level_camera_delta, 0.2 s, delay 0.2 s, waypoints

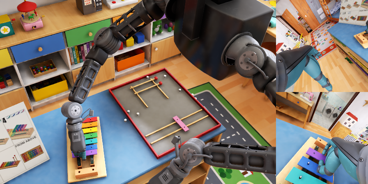R -238 1126 721, 5 100 0, 17 -1 -98, 12, tips 17 28 107, 18 64 108, 7 45 63, -10 43 56. L 75 932 443, 0 100 0, 86 0 50, 96, tips 15 12 123, 21 -106 124, 4 -106 125, -13 -107 122. Camera 1171, 1 71 71, 100 -1 0

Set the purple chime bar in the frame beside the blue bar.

R500507500500499500488t500508495i502490495m500500500r500500500 L500500500
